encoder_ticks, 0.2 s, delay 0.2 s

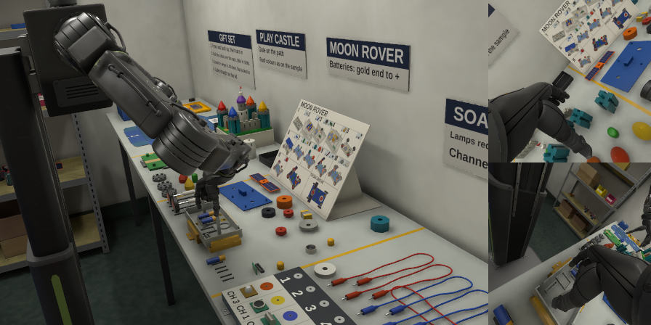R joints 32 51 -74 105 86 -58 -68, 296 -135 915, -11 -4 -99, -33 94 0, 41, tips 12 3 105, 13 76 105, 5 36 62, -8 34 55, -18 33 50. L joints 77 79 -126 111 13 -24 77, 410 357 962, 0 0 -100, -98 18 0, 81, tips 13 10 103, 18 -89 104, 3 -90 105, -11 -90 102, -24 -88 86. Torso joints 920. Base. Camera 10 -1221 1451, 33 88 -35, 92 -38 -9
2413,2624,1208,3247,3027,1389,1278,41,12,3,105,13,76,105,5,36,62,-8,34,55,-18,33,50,2929,2947,619,3312,2195,1778,2924,81,13,10,103,18,-89,104,3,-90,105,-11,-90,102,-24,-88,86,920,0,0,2048

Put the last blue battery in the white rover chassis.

2451,2614,1185,3217,3062,1266,1064,42,12,2,105,12,76,105,5,36,62,-8,34,55,-18,33,50,2929,2947,619,3312,2195,1779,2924,81,13,10,103,18,-89,104,3,-90,105,-11,-90,102,-24,-88,86,920,0,0,2048
